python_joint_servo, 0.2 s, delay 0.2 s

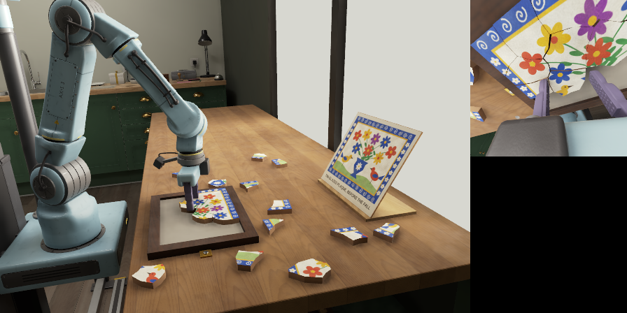R joints 27 15 12 130 -16 41 -6, 402 -103 36, 0 0 -100, -27 -96 0, 58. Torso joints 375. Base. Camera 358 -933 397, 18 94 -30, 98 -20 -5
arm.servo_j([0.470, 0.254, 0.203, 2.274, -0.273, 0.717, -0.109])
arm.gripper.move(0.058)
torso.move(0.375)
base.move(0.000, 0.000, 0.000)

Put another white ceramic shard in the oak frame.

arm.servo_j([0.472, 0.231, 0.211, 2.264, -0.276, 0.756, -0.136])
